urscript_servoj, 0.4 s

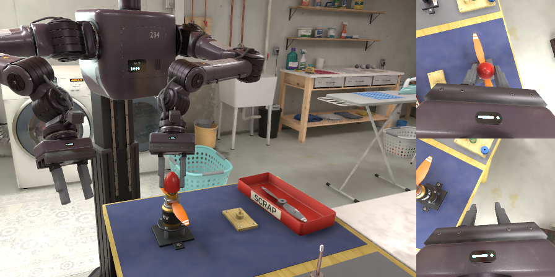R joints 105 101 -119 133 -51 -30 100, 427 -368 1025, 56 -6 -83, 14 -98 16, 42. L joints 78 5 -90 92 -64 -33 -53, 475 -155 1007, 40 -33 -86, -64 -77 0, 38. Torso joints 824. Camera 1066 -602 1366, -69 66 -31, 68 73 3
servoj([1.8401, 1.7657, -2.0684, 2.3183, -0.8901, -0.5216, 1.7397]) # right
rq_move(158) # right
servoj([1.3562, 0.0876, -1.5661, 1.5974, -1.1240, -0.5841, -0.9331]) # left
rq_move(167) # left
set_torso([0.824])

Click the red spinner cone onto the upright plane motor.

servoj([1.3465, 0.0885, -1.5774, 1.5894, -1.1039, -0.5888, -0.9480]) # left
rq_move(189) # left
